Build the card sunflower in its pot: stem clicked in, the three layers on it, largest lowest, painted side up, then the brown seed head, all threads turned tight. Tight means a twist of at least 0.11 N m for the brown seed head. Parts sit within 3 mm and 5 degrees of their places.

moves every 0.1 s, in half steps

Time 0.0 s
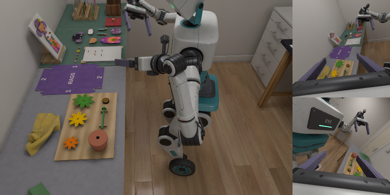C546 R490663538518536409416458467128e530686627 L481640441442545568581531549128e541680375

hold
R500494500 L500494500
R500480500e500482500 L500480500e500480500
R500464500e500464500 L500464500e500464500
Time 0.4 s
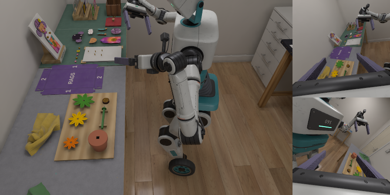C546 R490660538518536409416458467128e529685627 L481637441442545568581531549128e541678375

R500456500e500456500 L500456500e500456500
R500456500e500456500 L500456500e498456500
R500462500e502460500 L500462500e502462500
R500476500e504472501 L500478500e503478503
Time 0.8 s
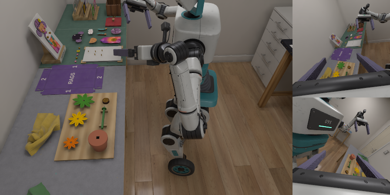C546 R490652538518536409416458467128e529675627 L481629441442545568581531549128e541668375

L500492500
hold
hold
hold
hold
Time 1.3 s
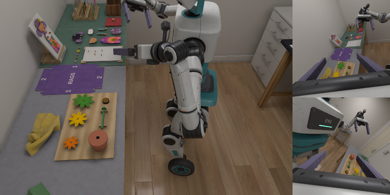C546 R490651538518536409416458467128e530674627 L481628441442545568581531549128e541667375

B500500501
B500500506
B500500512
B500500520
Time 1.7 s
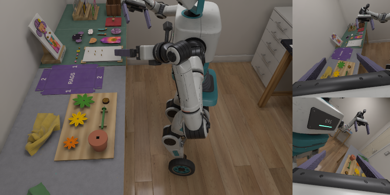C546 R490651536520536409416458465128e527674626 L483628440441545567580531550128e543667375

B500500527
B500500533
L502500498 B500500539
R500500498 B500500545
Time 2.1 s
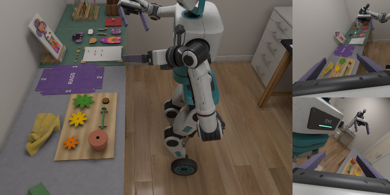C546 R487651527530536412421458456128e516674621 L491628430433545560574531559128e556667373

B500500551
B500500557
B500500562
B500500566
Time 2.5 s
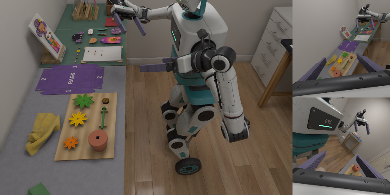C546 R484651511545536419430458442128e497674610 L506628417424545547562531572128e579667372

B500500570
B500500574
B500500577
B500500579
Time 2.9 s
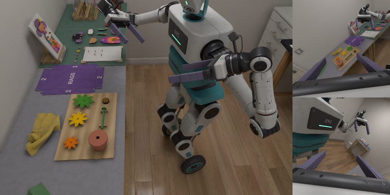C546 R485651491563536431445458428128e476674591 L528628404415545528544531584128e609667377

B500500581
B500500582
B500500583
L502500500 B500500583
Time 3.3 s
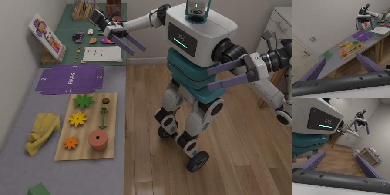C546 R492651470578536449465458416128e457674564 L555628397411545506522531592128e639667391

B500500583
R500500498500500500500 L500500500 B500500582
B500500580
R500500500 B500500578
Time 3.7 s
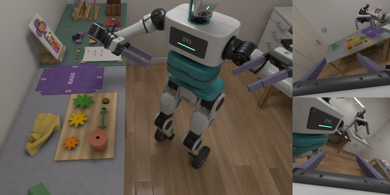C546 R502651454587536468485458411128e446674534 L579628396412545486501531595128e666668412

B500500576
B500500573
B500500568
B500500564
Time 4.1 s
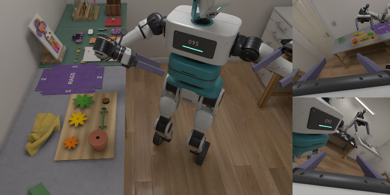C546 R515651440592536488505458409128e443674505 L603628401417545467480531593128e685668435

B500500559
B500500554
B500500549
L498500500 B500500543
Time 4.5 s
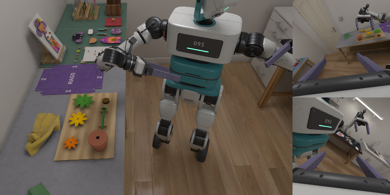C546 R528651431593536505522458412128e445674484 L622628409424545452463531587128e695668456

R498500502 B500500536
B500500530
B500500524
B500500517
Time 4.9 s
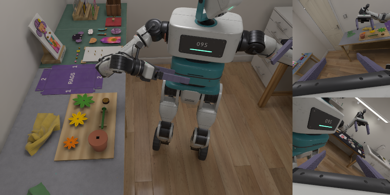C546 R535651427592536513529458414128e448674472 L630628413429545446456531584128e699667468

L498500498 B500500510
B501500502
B504500491
B510500479
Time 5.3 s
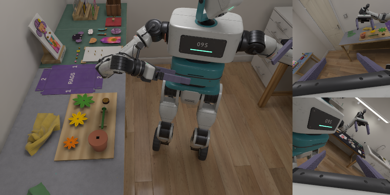C546 R535651427592537513529458414128e448674471 L630628413429545446456531584128e699667468

B516500466
R497502497 B522499454
R496500499 L497500497 B527498444
B531498437
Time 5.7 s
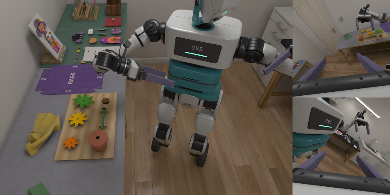C546 R521651424593537501517458411128e442674479 L615628397422545456467531589128e690667443

B534498431
B536498427
R500500500500502500500 B536498425
B535497426
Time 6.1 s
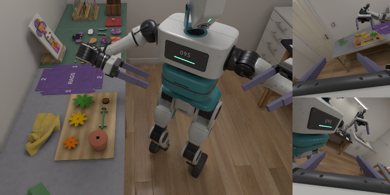C546 R496651422590537477494458409128e434674493 L580628373414545476490531595128e669667403

R500500502 L500500502 B533497430
B531498436
B527499443
R502500500500498500500 B523499453
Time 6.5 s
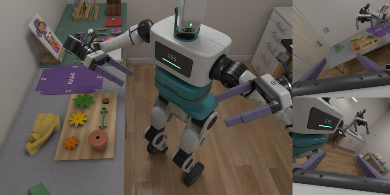C546 R478651425584536460477458412128e429674508 L550628361411545493508531595128e642667373

R502500500 B517499464
B511500476
L504498501 B505500489
R504498499 L506500499
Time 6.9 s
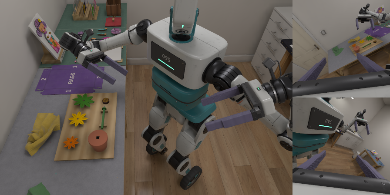C546 R472651427582536456472458414128e428674514 L540628359411545498514531594128e629667362

L504500501
hold
hold
hold
R495514503502506498496 L493512503500502500500
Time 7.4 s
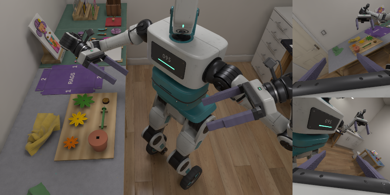C546 R472651427582536456472458414128e428674513 L541628359411545498514531594128e630667363

R489528506506514499488 L485526505502504498500
R482542508511522498500 L471550510504508499500
R478552508513526497480 L458570514504512499500
R478556509513526497500 L452582516507514497500
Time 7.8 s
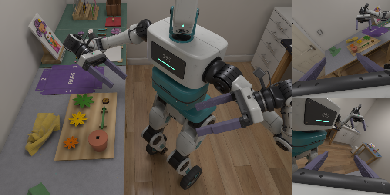C546 R469658428577538448461463415108e431676525 L536636360411545503518529594128e630674366

R475556511513528499492 L449588518507514497500
R475556511513528499500 L449590520507514497500e507530532
R477556511513528497493 L449590520507514497500e509518526
R477556511513528497500 L447590517507514497500
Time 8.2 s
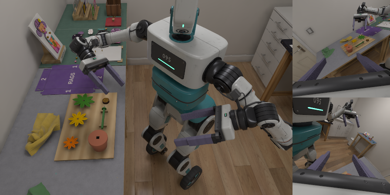C546 R463672430564543436441473424093e437674540 L523658365413547517531523592128e631680372

R475556511513526497492 L445588517504512499500
R475554511513526497500 L445584519505512497500
R475556511513528497492 L442580520507514497500
R475556513513528499500 L437574519507514497500
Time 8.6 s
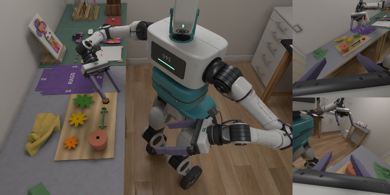C546 R458684433551548428426482436077e442669552 L511676369416546528541519589128e630680372

R475556513515528499493 L434568521507514497500
R477552511513524499500 L436560521505514497500
R479548512511522496500 L441554518505512497500e454484449
R479548512511524496492 L439548518505510497500e436530466
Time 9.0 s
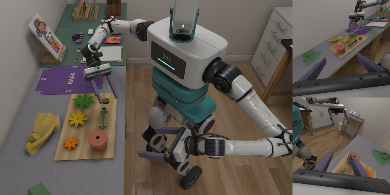C546 R453695435537554425414489450070e445661559 L497690374421546540551514585128e623674360

R479550514513526499500 L430546522507512497500e415560476
R477554513513526499492 L421546524507514497500
R474556515513526497500 L415544527507514497500
R476556515513528497493 L412540530507516497500
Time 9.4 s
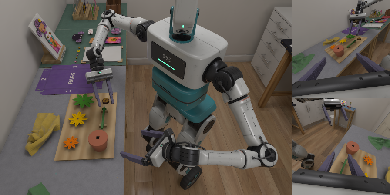C546 R448707438523561424406495467054e446654562 L480700380426545550560508580128e602688356

R476556515513528499500 L409538532505516497500
R474556517513528499492 L409536532505514497500
R474556517513528497500 L409534532507514497500
R478550516513524497497 L416532529507514497500
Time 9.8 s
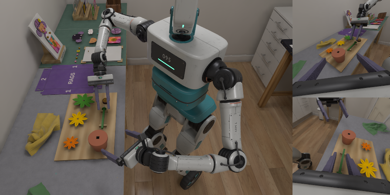C546 R442719442509567427401499487039e447654563 L460708387434543562570503572128e577696358

R483536511509518498500 L429528524505512497500
R490522506504512499500 L447520517502508498500
R495508503 L467512511502504500500
L483508504
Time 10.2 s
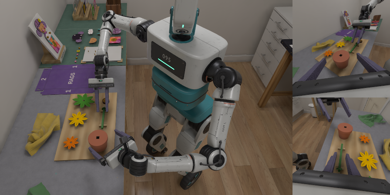C546 R440725443503570429400500496036e447656563 L448713392440542568575500566128e562697360

L492504500
R500500500
hold
hold
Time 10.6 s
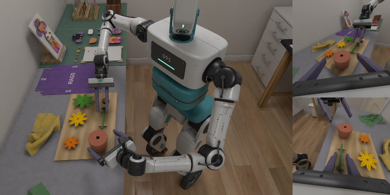C546 R440725443503570429400500496036e447656563 L447713392440542568575500567128e561697361

R500512498502500500497 L494506507500500498497
R501524494502500500492 L489514514500500498489
R500536490 L478526524
R500542490 L473536531500500500482
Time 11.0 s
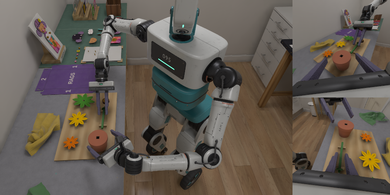C546 R440731442503571429400500496028e448663562 L444717396440542568575499566110e558698362

R502534490 L470536534
R501522494 L472532533
R500510498 L479524522
R500504500500500500497 L489516514
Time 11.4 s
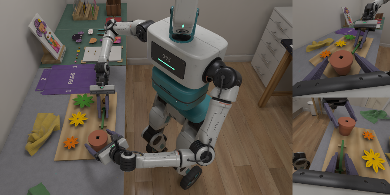C546 R440735441503571429400500496028e449669560 L438724402440542568575499566110e553700367

R500500500500500500497 L495506505
R500500500500500500497 L498502502500500500497
hold
R500500500500500500473
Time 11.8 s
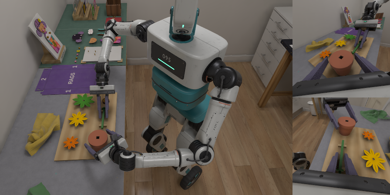C546 R440735441503571429400500496015e449669560 L438724402440542568575499566110e553700368

L500498500500500502477
hold
L500500498
hold
L500500498500500500494
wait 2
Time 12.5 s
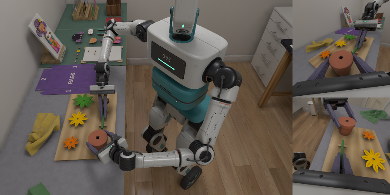C546 R440735441503571429400500496009e449669560 L438724402440542568575500566092e553700368

R500468492499488512500
R498434481499476522500
R499418455498472528500
R502422435498474526500
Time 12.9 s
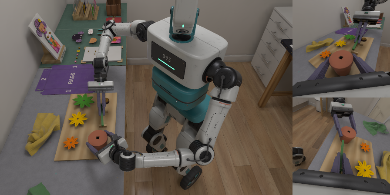C546 R440722434503571429403484480009e447669558 L438724402440542568575500566092e553700368

R500420424498474526500
R498420422498474528500
R498424422498474528500
R499430420498474526500
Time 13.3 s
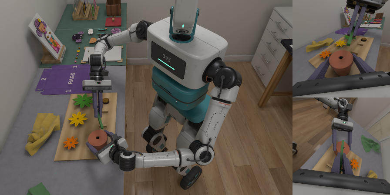C546 R440705417502571429415464462009e439680539 L438724402440542568575500566092e553700368

R500446412498474526500
R501466408498474528500
R500482424498474528500
R499490449500472531500
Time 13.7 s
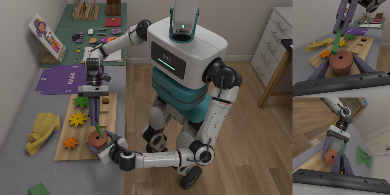C546 R441698400502571429434448446009e433682517 L438724402440542568575500566092e553700368

R499498475499456545500
R499502494499440561500
R500502502497432569500
R500502502499430569500
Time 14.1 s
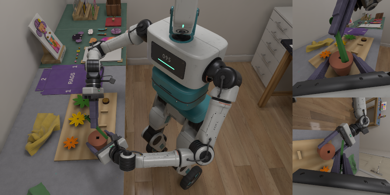C546 R440698398501570429492429430009e431678515 L438724402440542568575500566092e553700368

R500502500499430569500
R498500500499430569500
R500502500499430569500
R500502500499430569500
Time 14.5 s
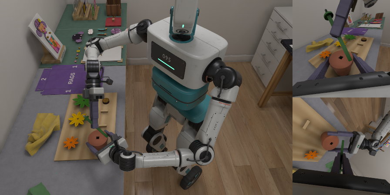C546 R440699398501570429562444445009e428673517 L438724402440542568575500566092e553700367

R500502500499430569500
R500502500499430569500
R500502500499430569500
R500502500500436566500
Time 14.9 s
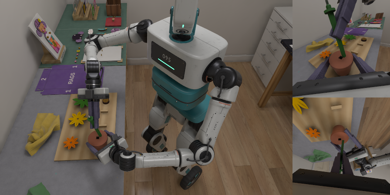C546 R440699398502571429597481484009e427668518 L438724402440542568575500566092e553700368

R500502500499460541500
R500500500499486514500
R500500500
R500500500500500500500
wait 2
R500508498500500502500
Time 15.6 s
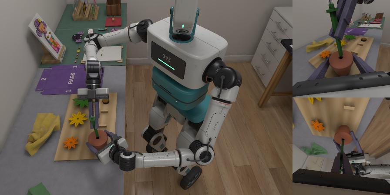C546 R440699398502571429600500502009e426667518 L438724402440542568575500566092e553700367

R499514496
R500520498
R500524500
R500532500
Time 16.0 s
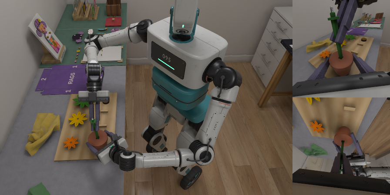C546 R440703397501570429600500502009e427669518 L438724402440542568575500566092e553700367

R500538500
R500538500
R500534500
R500528500
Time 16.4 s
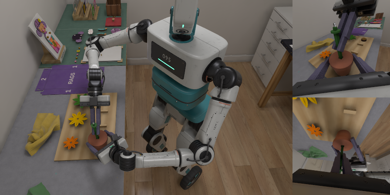C546 R440710397501570428600501502009e428671519 L438724402440542568575500566092e553700368

R500532500
R500534500502500498500
hold
hold
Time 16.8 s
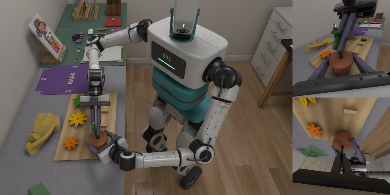C546 R440710397501568427600501502009e429672520 L438724402440542568575500566092e553700368

R500520502
R500510502
R500502502
R500496502
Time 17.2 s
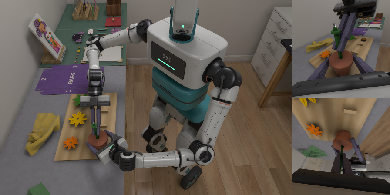C546 R440710397501569428600501502009e428672520 L438724402440542568575500566092e553700367

hold
hold
R500500500500500500500
hold
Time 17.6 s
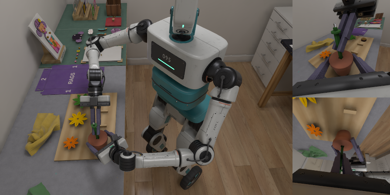C546 R440710397501569428600501502009e428672520 L438724402440542568575500566092e553700368

hold
L500500500
R500500500500500500521
hold
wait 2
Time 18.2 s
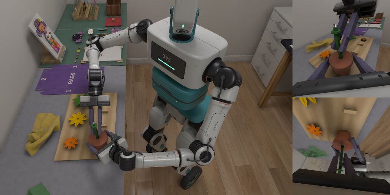C546 R440710397501569428600501502029e428672520 L438724402440542568575500566092e553700367

hold
hold
R499498504
R499494512503502497500
R501490525504506493500
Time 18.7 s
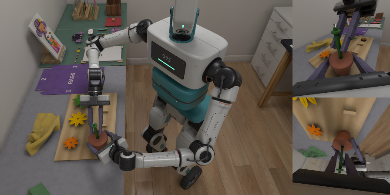C546 R440710398501569428600500502030e428671521 L438724402440542568575500566092e553700367

R499488541502510490500
R500486557501514486500
R499484571500518482500
R500486566500528471500
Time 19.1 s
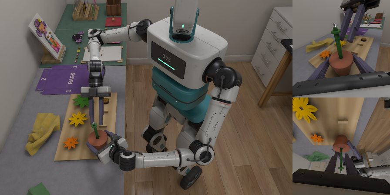C546 R440707408501570429599491493030e430667533 L438724402440542568575500566092e553700367

R500492537501550449500
R500498508501568429500
R500500498500576422500
R500500498500578422500
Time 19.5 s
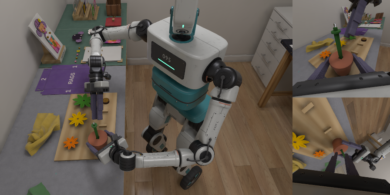C546 R440705415501570429569448450030e432667537 L438724402440542568575500566092e553700367

R500500500501576420500
R500502500501576420500
R500500500503578421500
R500500498502578423500
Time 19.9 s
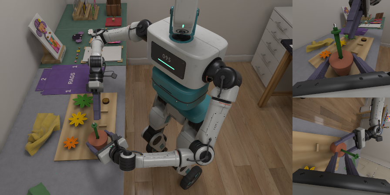C546 R440705415502570429493429430030e433671537 L438724402440542568575500566092e553700367

R500500500500578422500
R500500500500578422500
R500500500500576422500
R494500509500568433511
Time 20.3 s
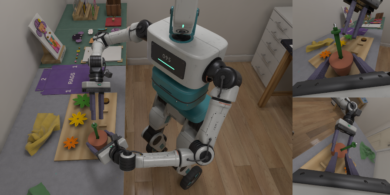C546 R440705415501570429429451450030e435675536 L438724402440542568575500566092e553700367

R483500533498548461500e512482541
R471500561497532485529
R457502585497530493500
R451506594497534493540
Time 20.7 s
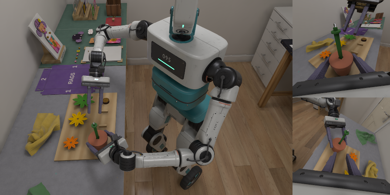C546 R434706427493569428405473483051e439666550 L438724402440542568575500566092e553700367

R447514593498534491526
R446528589498534491525
R443544584497536493500
R442554580497536493517
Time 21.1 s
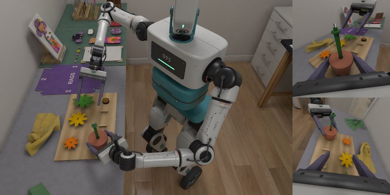C546 R423710444480569430403478506095e447642564 L438724402440542568575500566092e553700367

R441558575498534491500
R444558572498534491512
R452552563497530493500
R463540549497524495504
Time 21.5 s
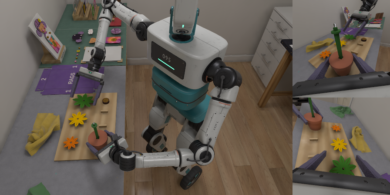C546 R411723461467569436406485531124e449636566 L438724402440542568575500566092e553700367

R475526531499516496500
R486514517500510498500
hold
R498502502
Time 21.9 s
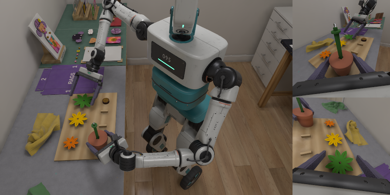C546 R406728467462569439410487541128e450637566 L438724402440542568575500566092e553700367

hold
hold
R497512493
R492524488
